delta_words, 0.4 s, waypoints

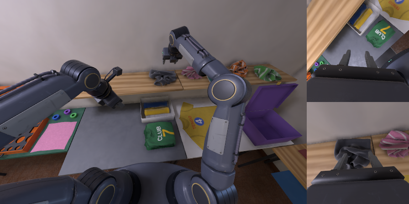R 106 324 646, -4 81 59, 100 0 6, 65. L -167 359 325, 11 91 41, 70 22 -68, 45. Base. Head 0 48. Camera 847, 0 74 67, 100 0 0

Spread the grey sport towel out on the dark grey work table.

R right 30 down 32 away 55 tipaway 2 cw 2 close 16 L right 0 B500500500 E501500
